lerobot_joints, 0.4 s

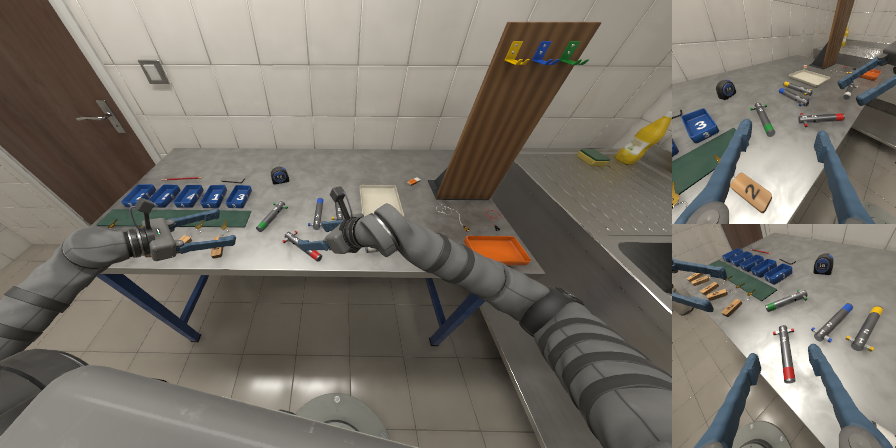R joints 55 19 -69 116 -159 75 4, 486 147 112, 38 68 -63, 87 -49 0, 75. L joints -37 54 36 118 -84 50 -73, 456 409 124, 74 -56 -37, -64 -76 -13, 98. Head 11 46. Camera 99 15 578, 68 13 -72, 19 -98 0
{"right_j1.pos": 54.7, "right_j2.pos": 19.4, "right_j3.pos": -68.6, "right_j4.pos": 115.5, "right_j5.pos": -159.3, "right_j6.pos": 74.7, "right_j7.pos": 4.3, "right_grip.pos": 61, "left_j1.pos": -37.2, "left_j2.pos": 54.1, "left_j3.pos": 35.7, "left_j4.pos": 118.2, "left_j5.pos": -83.9, "left_j6.pos": 50.1, "left_j7.pos": -72.8, "left_grip.pos": 79, "pan.pos": 11.0, "tilt.pos": 46.0}

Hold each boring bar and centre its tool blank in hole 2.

{"right_j1.pos": 51.8, "right_j2.pos": 17.7, "right_j3.pos": -69.8, "right_j4.pos": 111.2, "right_j5.pos": -160.6, "right_j6.pos": 70.5, "right_j7.pos": 3.6, "right_grip.pos": 40, "left_j1.pos": -26.7, "left_j2.pos": 67.8, "left_j3.pos": 13.6, "left_j4.pos": 129.8, "left_j5.pos": -126.4, "left_j6.pos": 43.3, "left_j7.pos": -15.8, "left_grip.pos": 35, "pan.pos": 11.1, "tilt.pos": 45.9}
